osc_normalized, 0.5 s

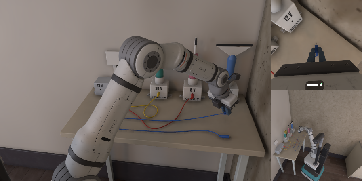R 690 -253 55, 42 -18 -89, -39 -92 0, 11. Base. Camera -194 -415 648, 70 51 -49, 56 -83 -6

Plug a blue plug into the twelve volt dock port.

[0.293, 0.017, 0.047, 0.000, -0.005, 0.566, 1.00, 0.000, 0.000, 0.000]
